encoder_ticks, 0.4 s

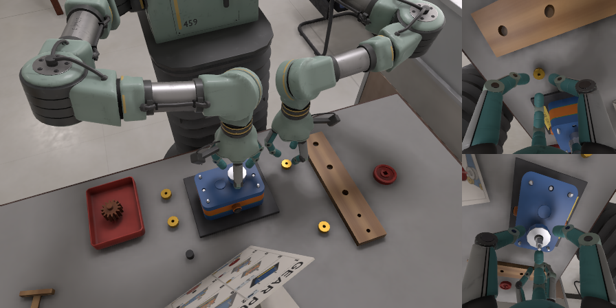R joints 97 19 -102 105 -114 97 70, 451 -45 118, -2 -3 -100, -97 26 1, 52, tips 0 -34 147, 29 17 147, -29 17 147. L joints 82 31 -93 119 -133 106 66, 409 105 65, 0 0 -100, 98 20 0, 37, tips 0 27 147, 23 -13 147, -22 -13 147. Torso joints 321. Base. Camera 864 -162 763, -57 15 -80, 31 95 -5
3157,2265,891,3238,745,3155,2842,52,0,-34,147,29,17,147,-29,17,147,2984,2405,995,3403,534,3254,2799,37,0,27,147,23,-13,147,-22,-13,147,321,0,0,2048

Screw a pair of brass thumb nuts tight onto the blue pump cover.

3187,2403,919,3284,746,3206,3036,37,0,-26,146,23,13,146,-22,13,146,2984,2404,996,3402,535,3254,2798,36,0,27,147,22,-13,147,-22,-12,146,321,0,0,2048
